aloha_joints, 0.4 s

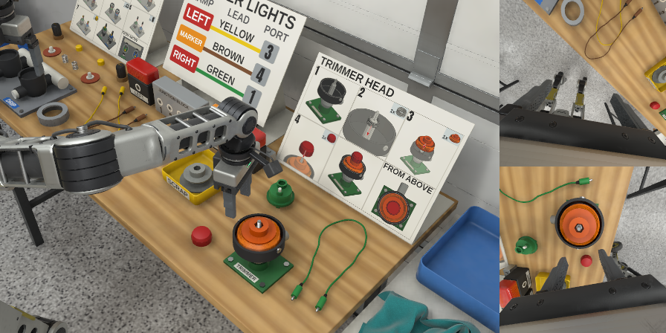R joints 34 118 -55 85 -65 75 -109, 228 -644 176, 0 0 -100, -99 17 0, 58. L joints 111 1 -84 77 109 -100 79, 398 -66 296, 0 0 -100, 0 -100 0, 110. Torso joints 425. Camera -535 -872 981, 72 19 -67, 26 -97 0
[1.938, 0.017, -1.469, 1.352, 1.911, -1.748, 1.385, 1.00, 0.589, 2.058, -0.965, 1.481, -1.133, 1.314, -1.897, 0.53, 0.425]

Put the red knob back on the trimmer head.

[1.938, 0.017, -1.469, 1.351, 1.911, -1.748, 1.384, 1.00, 0.555, 2.082, -0.941, 1.791, -1.188, 1.192, -1.614, 0.56, 0.425]
